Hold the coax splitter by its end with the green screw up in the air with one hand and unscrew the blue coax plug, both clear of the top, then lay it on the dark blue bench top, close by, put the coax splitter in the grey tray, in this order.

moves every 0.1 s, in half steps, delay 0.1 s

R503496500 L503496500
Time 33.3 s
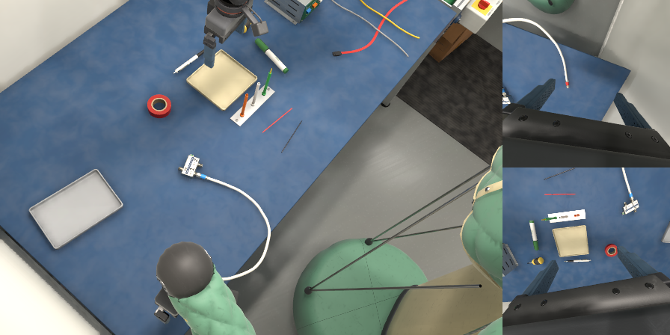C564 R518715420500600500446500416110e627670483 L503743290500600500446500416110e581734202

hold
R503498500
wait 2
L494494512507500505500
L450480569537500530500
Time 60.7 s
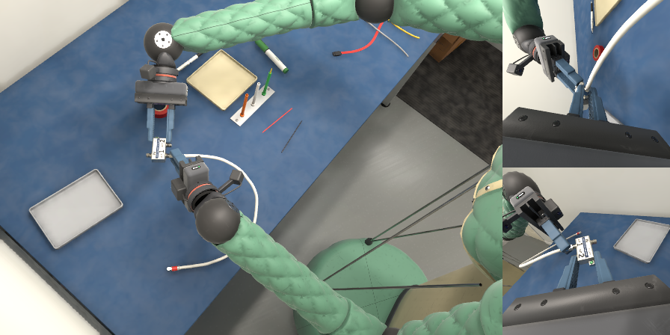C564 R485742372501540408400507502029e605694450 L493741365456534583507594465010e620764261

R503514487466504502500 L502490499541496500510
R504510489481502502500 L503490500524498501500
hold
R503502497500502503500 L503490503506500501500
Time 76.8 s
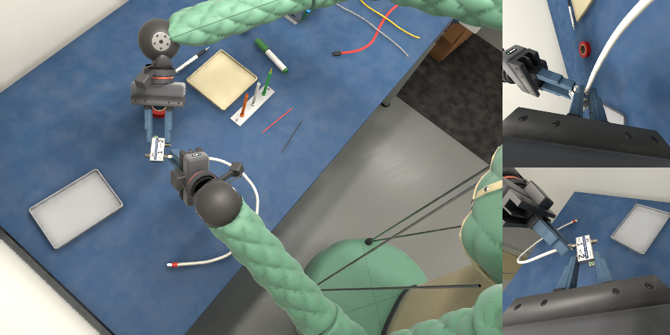C564 R484741372502561421400508503029e602684454 L493742365457552574504583445010e611762254

R504520489441506504500e514590435 L502488496558494499500
R504516492458504503500 L502490496544494500500
R503510495474504503500 L502490499530496502510
hold
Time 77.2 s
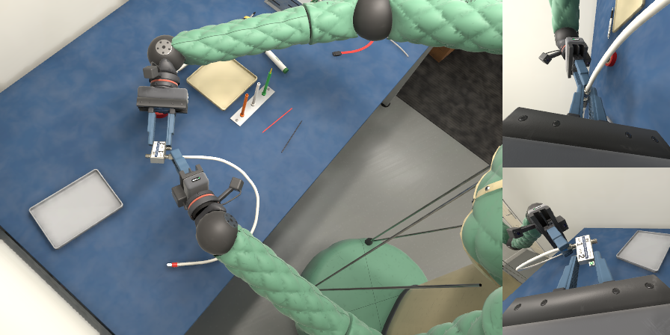C564 R485744370500522402400508502029e607703443 L493741365455518587507598484010e623763253

L503492500506500501500
hold
R504496502510498500500 L503498500490500500500e486502514
R501486504538496500500 L504500502460504501500
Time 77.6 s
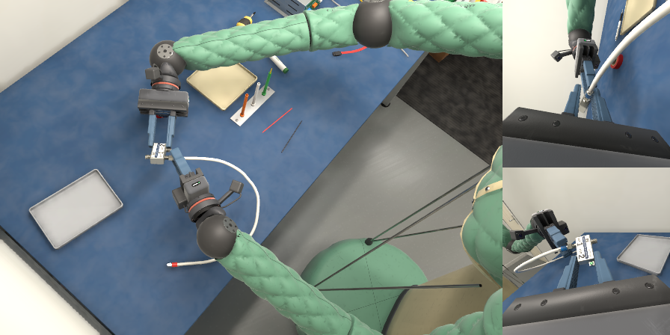C564 R485745370498518402400507503029e608706442 L493740365454512588507599491020e624763252

R501476507564494500500 L503502500436506503500e436496516
R501472504580494497500 L502504499423506503500
R503470503584494496500 L502506496417506502500
R501472502570494498500e449402500 L499502493430504502500
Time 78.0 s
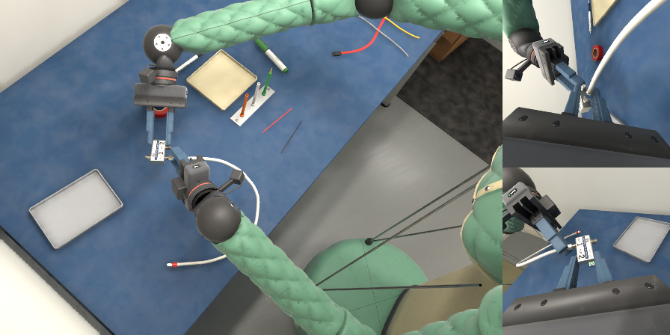C564 R484742371502556417400507503029e603687452 L494742365457546577504587450020e613763254

R500476500553496499500 L501498494446502503500
R504486499533498499500 L504498499464502500500
R503486500518498501500 L506496501482502499480
hold
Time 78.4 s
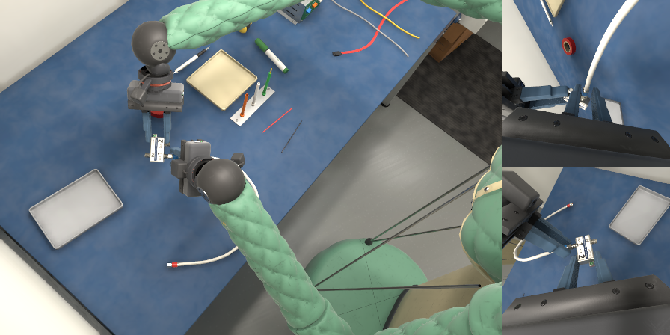C564 R484738371505585447400507503029e595669453 L493742364457573553502559419020e596760255

L503498500497500500500
R503494503
R503496503497500500500 L502498499503500500500
R503504503474502500500 L503498500527498499500
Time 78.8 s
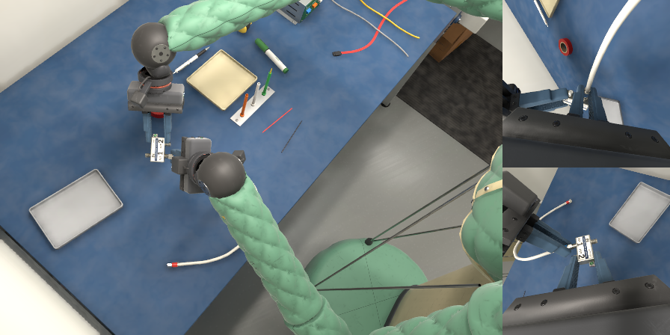C564 R484738371505586450400507503029e594668453 L493742364457575551501556417010e595759255

R504512505446504500500 L503494503553496499500
R508518504430504502500 L507492505567494497500
R508518501428504504500 L507488505573494498500
R506522495430504502500e526610440 L504490502571494499500
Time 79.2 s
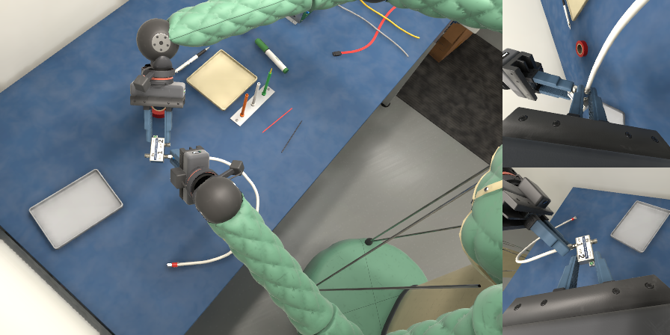C564 R484740371503565424400508503029e602685453 L493742365457556571504580440010e608762254

R504520489436504503500 L502488499564494500500
R502516490451504503500 L500490497551494500500
R504512492468504502500 L500490497536496500510
R505508496484504503500 L502490499518498501500
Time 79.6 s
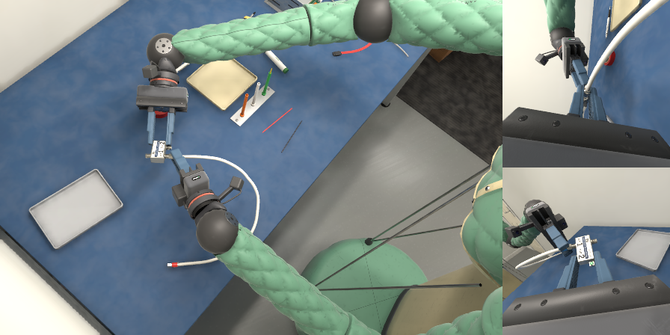C564 R485744371500524403400508502029e608705442 L493741365455520587507598482010e622763252

hold
L503496503503500500500
R503498500504500502500 L503496503498500501500
R501490502528498500500 L504498502474502503500
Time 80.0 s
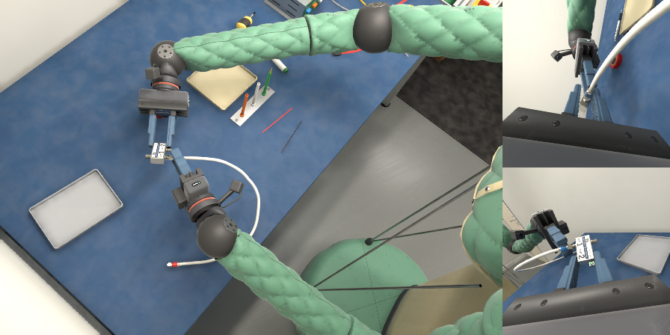C564 R485745370498518402400507503029e609708440 L493740365454513588508599490021e623763252

R501480504556496499500 L503500500446504503500e449498516
R499472506576494498500 L503502500427506502500
R503470503587492497500e439356542 L503506497414506502500
R501470502580494497500e433362518 L501504494420506503500
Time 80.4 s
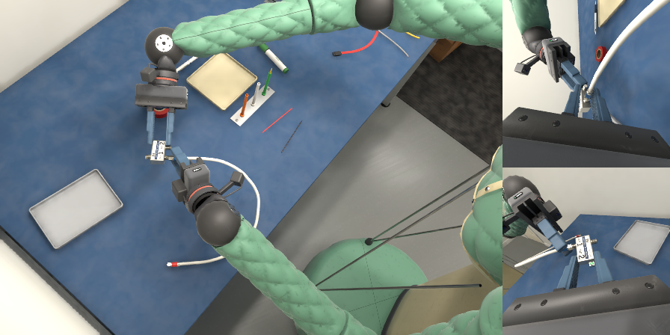C564 R484742371501551414400507503029e605694450 L494741365456541580505590456020e615763253

R501474502563496498500e445392498 L499500493437504502500
R503484500537496498500e460436486 L503500495460502501500
R503484500520498499500e475466484 L504496499477502500480
R506490501510500500500
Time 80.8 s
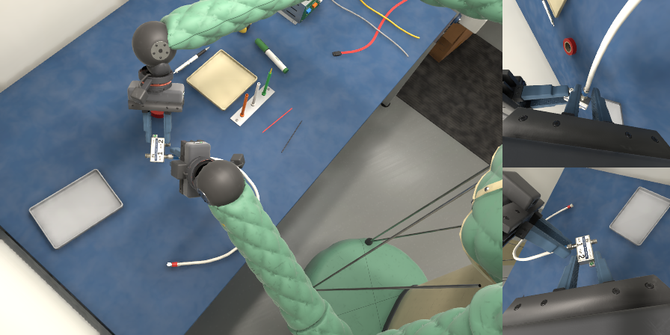C564 R484738371505584446400507503029e595669453 L493742364457572554502560420020e596759254

L503496500497500500500
hold
hold
R503502503482500499500 L503498500517498499500
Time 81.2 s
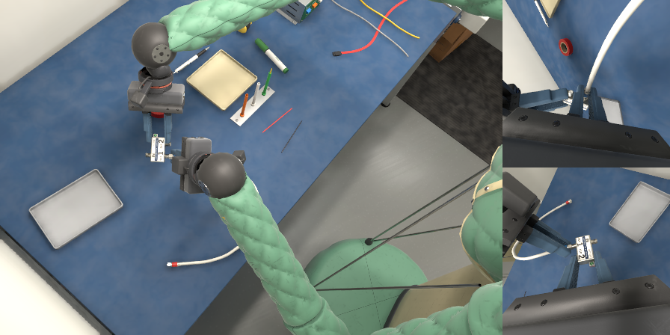C564 R484738371505587450400507503029e594667453 L494742364457575551501557418010e594759254

R504510505453502502500 L503496503546496499500
R507518505433504503500 L504494505566496499500
R507520502427504502500 L505490503573494498500
R505520496428504504500e530616445 L504488502571494499500
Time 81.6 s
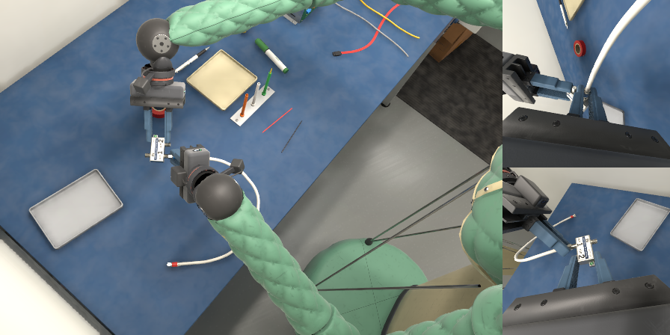C564 R484740371503568427400508503029e601683454 L493742365458558570504578438010e606761253

R504522492433504503500e520602432 L502488499568494499500
R502518490447504504500e511578434 L500488497556494499500
R504514492463504504500 L500490497540496499500
R505510496480504504500 L503490500524496501500
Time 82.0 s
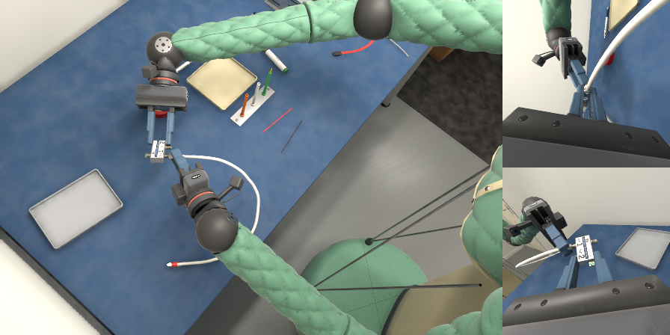C564 R484744371500526403400508502029e608704443 L493741365455521587507598480010e620763251

R506506498
L504492502
hold
L501494502501500502512
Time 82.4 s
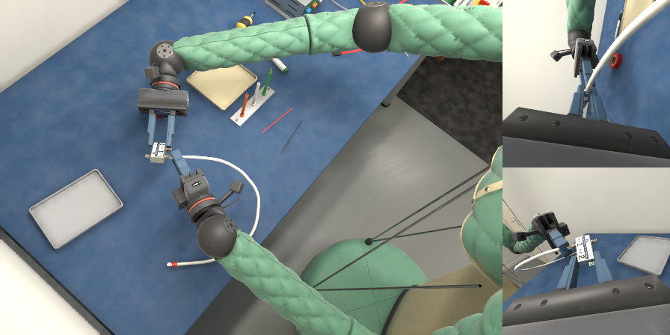C564 R485745370499516401400507503029e609708440 L493741365454512588507599490010e623763250

hold
hold
L503496500
R504498502500500500500
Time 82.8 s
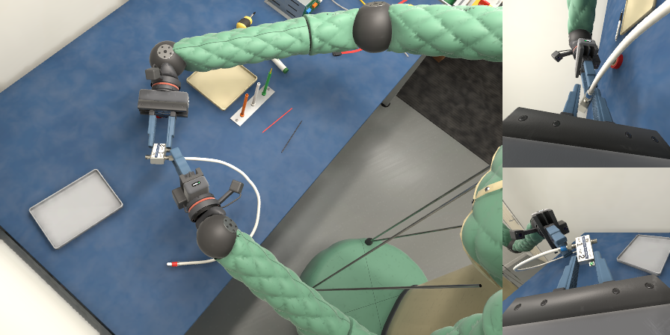C564 R485745370498518402400507503029e609708440 L493740365454512588507599490022e622763250

R503490500516498500500 L504498499483502501500
R500478500542496497500 L506500498453504502500e460498514
R500468500566494499500 L505502496430506502500
R501468502581494499500 L502506496417506502500
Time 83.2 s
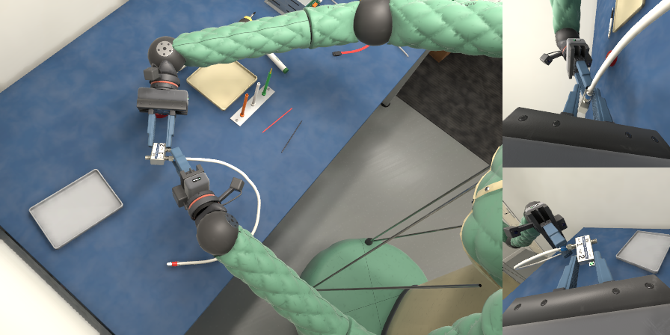C564 R484744370500531405400507503029e608703445 L494740365455525586506597475022e620763251

R501470502583494498500e437360530 L501504494417504502500
R501476502569494496500e438378503 L501500494430504502500
R502478499553496499500e450408489 L501498494447504501500
R503486497532498498500e468450482 L503498497469502499500
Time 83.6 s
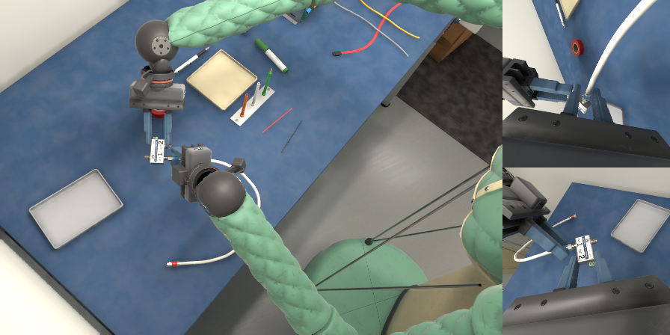C564 R484739370504578437400507502029e597675453 L493742364457568560502567426022e599760252

R504490499514498499500e478478482 L506496501484502500478
Re489496486
hold
L504498502500500500500
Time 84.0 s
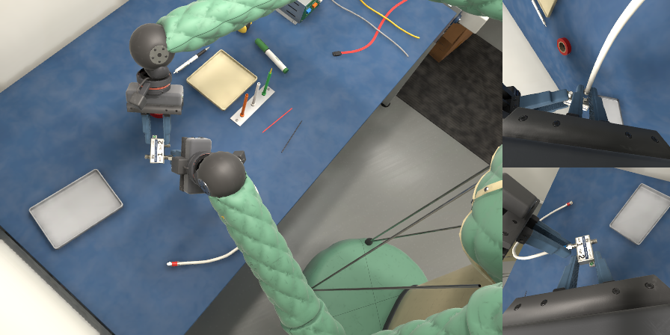C564 R484737370505587450400508503029e593666453 L493742363457576549501555416011e592758253

R503498500490500500500 L503498500508500501500
R504508502462502500500 L503496503537498498500
R505516503434504501500 L505496506564496497500
R507518502421506504500 L505492506578494498500
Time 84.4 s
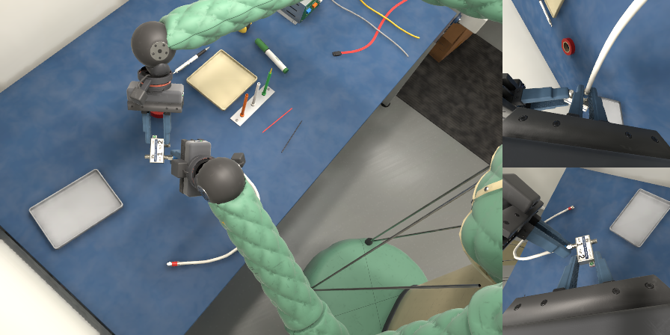C564 R484738370505579439400508503029e597673454 L493742364458570558502565424011e598760253

R507520499417506502500 L505490503582492500500
R505520493424506502500e525616426 L504490499576492498500
R504516492434506501500e513590423 L502490496566492499500
R502512493451506503500e502562432 L501492494551494500500
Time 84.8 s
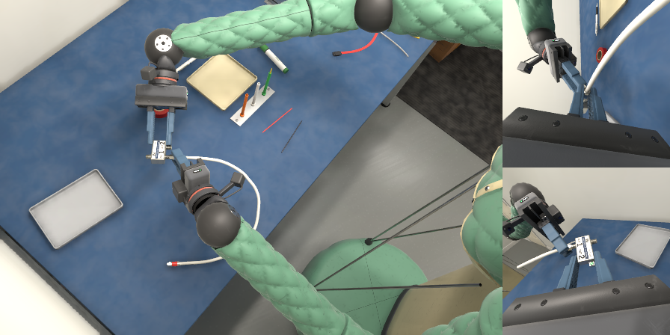C564 R485743370500533406400508502029e607701445 L494741365456529585506595471010e618763250

R502508496470504504500e495536450 L502494496533496499512
R503502500486502501500
hold
R503494503 L503496500
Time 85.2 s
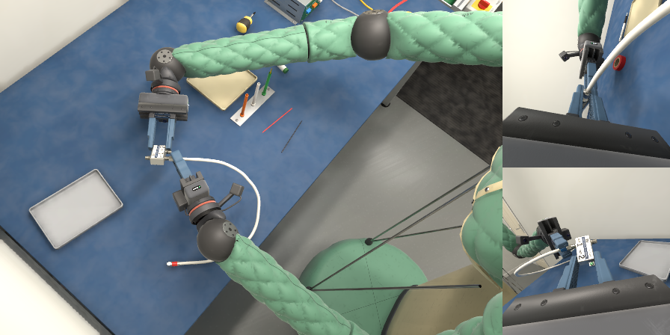C564 R485745369498507400400508503029e609711437 L494740364454506589507600497022e623763248

R503492500508500501500 L503498500493500501500
R501486502530498499500 L503500500470502501500
R501482507550496498500 L503500500450504502500e458498518
R501478507563494498500 L501502502437504502500
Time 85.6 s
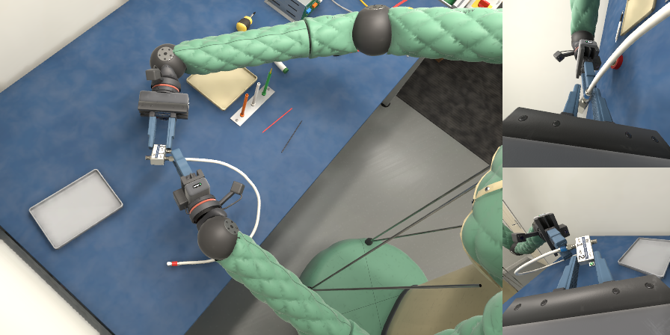C564 R485744369498517402400507503029e609708441 L494740364454515588507599487022e621763248

R503476503576494498500 L503504500426506503500
R501470502584494496500e439358536 L502502496417506502500
R501474502574494497500e438370512 L501502494427504502500
R502478499558494499500e444398491 L501498494442504501500
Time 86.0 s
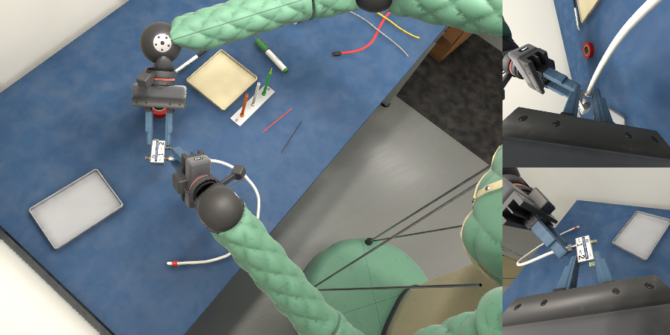C564 R484740370503566425400508503029e601683453 L494742364457558569503578437022e606761250

R503484497537496498500 L503498497462504500500
R503488500517500499500 L504496499480502501478
R506494501507500499500
hold
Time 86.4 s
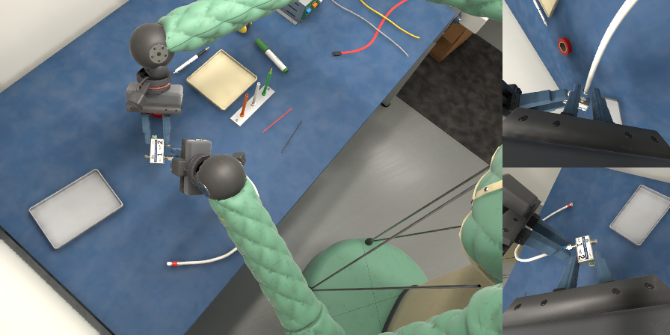C564 R484737369505586449400508503029e594667453 L493742363457575550501555417022e592758252

hold
R503496500494500499500 L501498502503500500500
R503504500470500501500 L503496503528498500500
R504512502440502502500 L504496505558498499500
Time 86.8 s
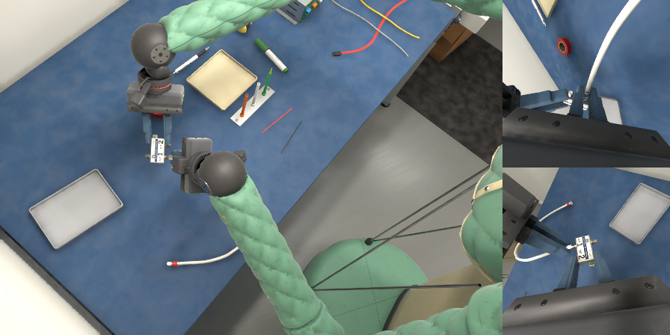C564 R484737370505586449400507503029e594667453 L494742364457576549502555417010e592758252

R507518502423506503500 L506494508576496498500
R507520499417506502500e544638452 L508490507583494498500
R506520495423506503500e529622431 L507488502578494498500
R502518490431506504500e514600419 L504488499570494500500
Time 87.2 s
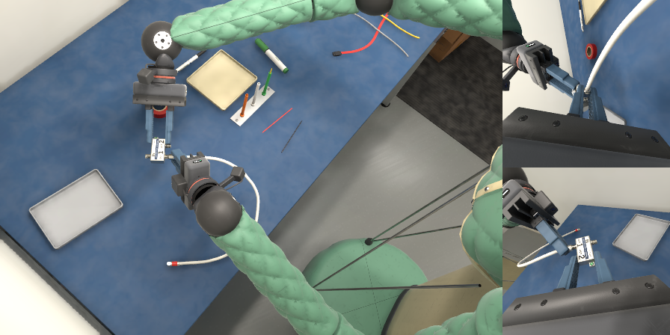C564 R484741371502549413400508503029e605693450 L494741365457543579505589455010e612762250

R502516490446506503500 L505490496556494499500
R501510492466504502500 L505492496537496498500
R500504497484504503500 L504492499520498499500
R503502500494504502500
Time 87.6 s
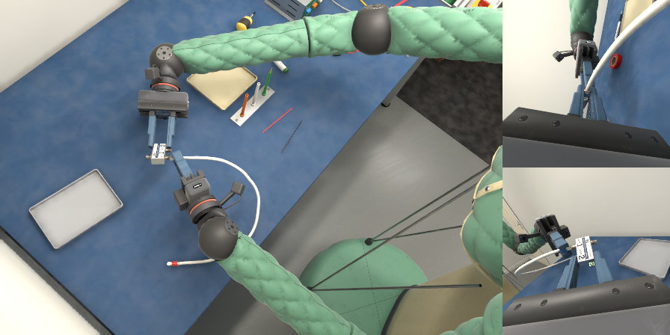C564 R485744369499510400400508502029e608709438 L494740364454509588507599493010e622762246

hold
L506492501503500500500
hold
hold
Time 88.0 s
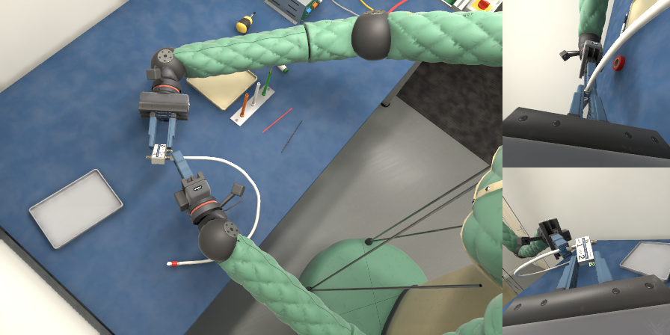C564 R485745369498506400400507502029e609711436 L494740364454506588508600497010e622762246

hold
L503496500500500500500
hold
hold
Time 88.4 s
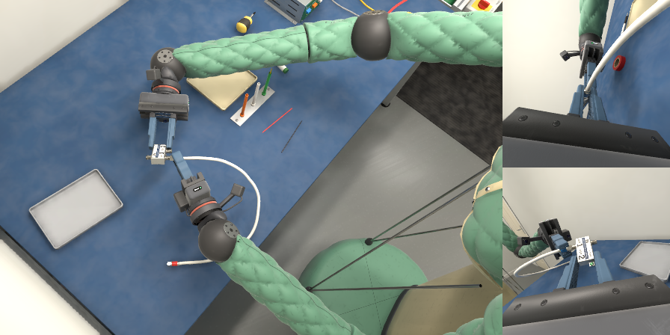C564 R485745369498506400400507502029e609711436 L494741364454506588508600497010e622762246

hold
L503496500500500500500
hold
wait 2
L503496500500500500500
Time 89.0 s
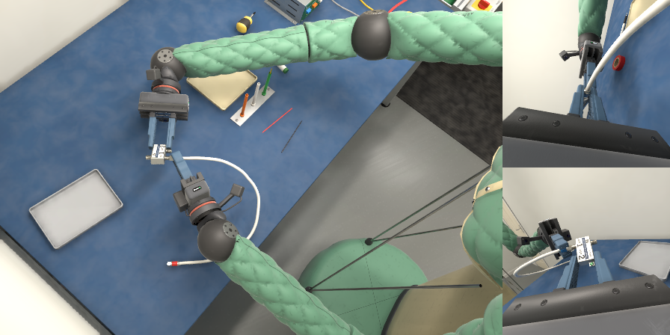C564 R485745369498507400400507503029e609711437 L494741364454506589507600497010e622762245

hold
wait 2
L503496500500500500512
hold
hold
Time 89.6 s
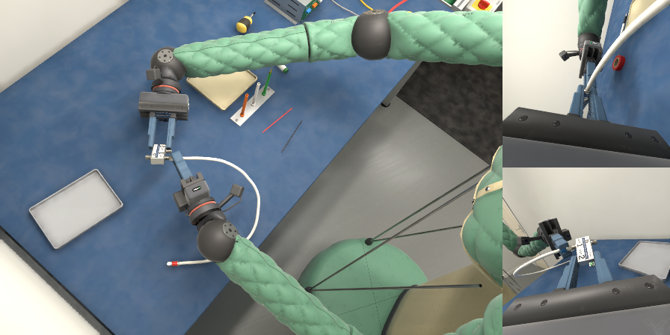C564 R485745369498507400400507503029e609711437 L494741364454507589507600496010e622762245

hold
hold
R501490502517498499500 L504498502483500501500
R501484504543496499500 L503498503460502501500
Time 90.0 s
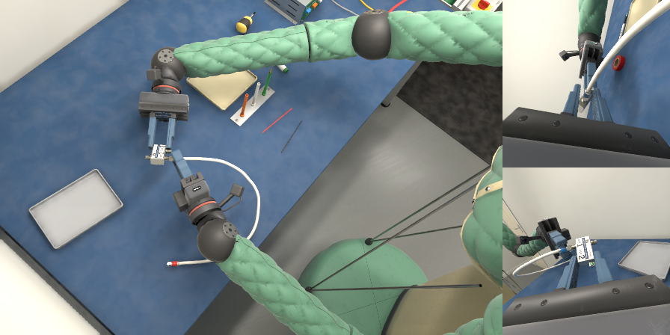C564 R485745369497509400400507503029e609711437 L494741364454508589507600495022e622762245

R502478509556496499500 L501496502446504503500
R504476505567494497500 L502498499433504503500
R501474502580494497500e444366545 L502502499420506503500
R500472500580494497500 L501502494420506503500
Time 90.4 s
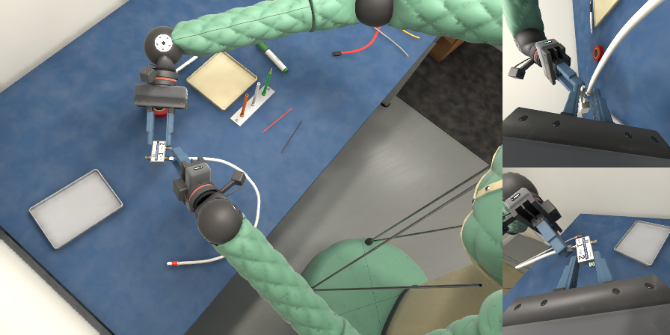C564 R484741370502552415400507503029e606696449 L494741365456545578504587452022e613761247

R501476502567494497500 L499500493432504501500
R503482497550496498500 L502498496450502502500
R503486500530498499500 L504496499470502501500
R504488499514498499500 L506496501484502500478
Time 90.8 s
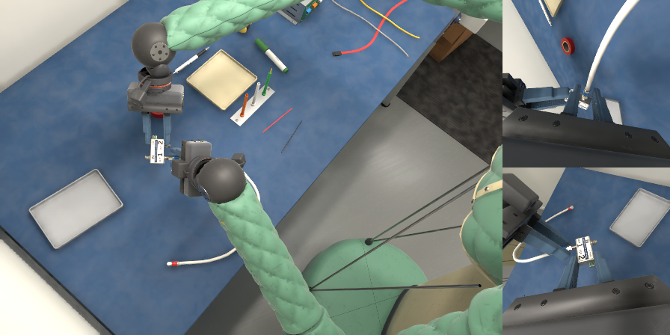C564 R484738370505584447400507503029e595670453 L493742363457574552501558418022e593758250

L504496502
hold
hold
R503500500487500500500 L503498500513500500500
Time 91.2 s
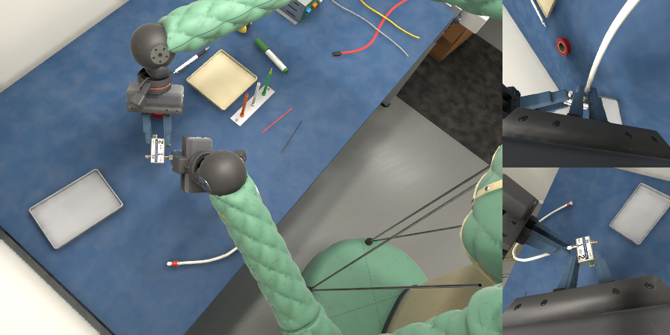C564 R484737370505586450400508503029e593666453 L494742364457576549501554416010e590757250

R504508502457502501500 L504496505543498499500
R505516503432504501500 L505494506567496497500
R507520502418506504500e549640468 L508492507578494498500
R506518498421506504500e536626446 L507488505580494500500
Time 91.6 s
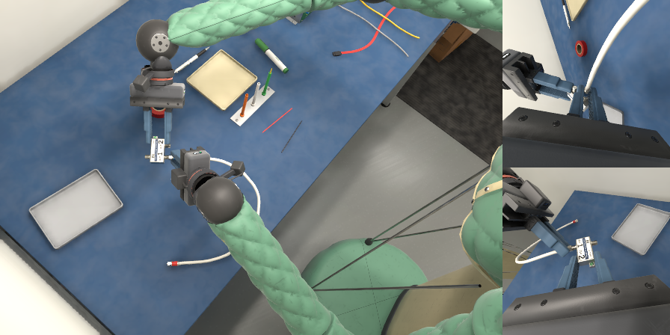C564 R484740370503563422400508503029e600681453 L494742364457556571504580440010e602760249

R504520492426506503500e525616426 L507488502577494500500e575508494
R503518487437506505500 L506488498566494499500e549502491
R501516489454506504500 L507490497550496498500e524500488
R502508493473504501500 L504490499531498501500e504498492
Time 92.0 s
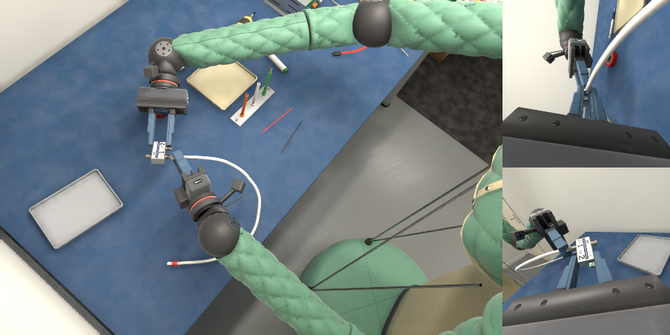C564 R485744370499516401400507502029e608705442 L495741364454515588508599487010e620762246

R505500496486502501500 L503496500516498500500e497500500
hold
hold
hold
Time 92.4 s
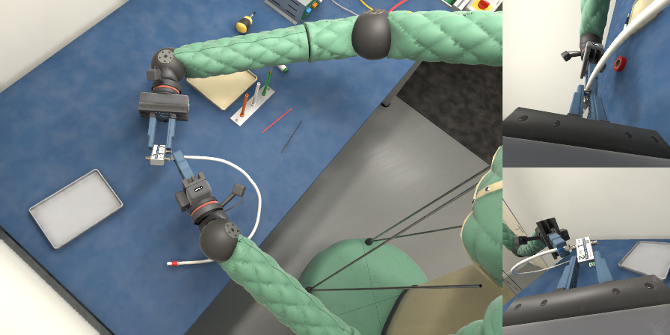C564 R485745369497507400400507503029e609711437 L495740364453505588508600498010e622762244

hold
hold
L502496499
R502496499
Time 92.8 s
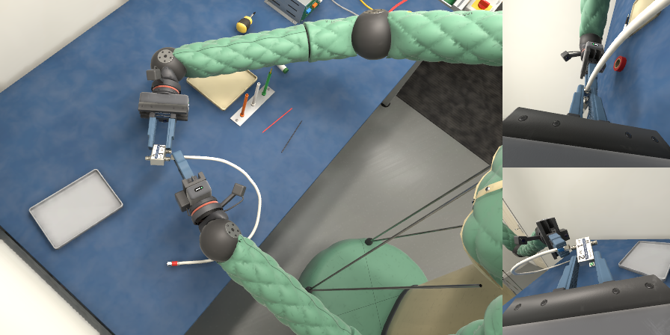C564 R485745369497507400400507503029e609711437 L495740364453505588508600498010e622762244

hold
hold
R483496498503502500500 L522502502491502502500
R462498494504506499500 L539508504480504504500
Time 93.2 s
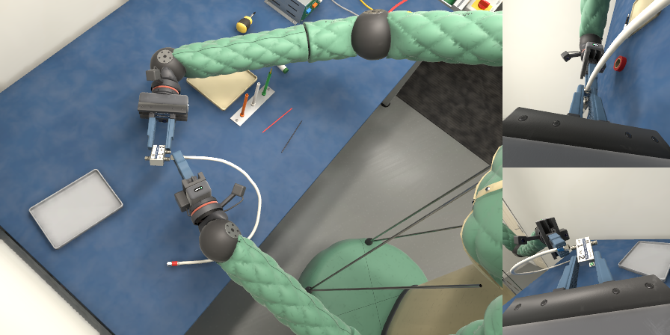C564 R484745369497507400400507504029e609711437 L495740364454506588507600497010e622762244

R447502479512520496500 L533518506462506507500
R440508466521534494500 L521530506445510511500
R436508462525540493500 L513538507436510513500
R435510460527544491500e487482503 L511538507433510513500
